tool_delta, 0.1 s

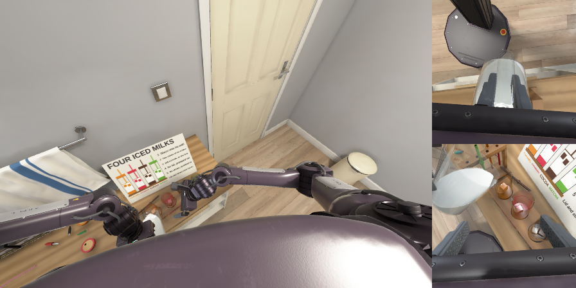R -168 668 161, -63 78 -6, -9 0 100, 110. L -266 692 3, 12 95 -29, -92 0 -38, 22. Base. Camera 883, 0 82 58, 100 0 0

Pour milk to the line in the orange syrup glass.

R500500500 L500499495500501500478 B500500500
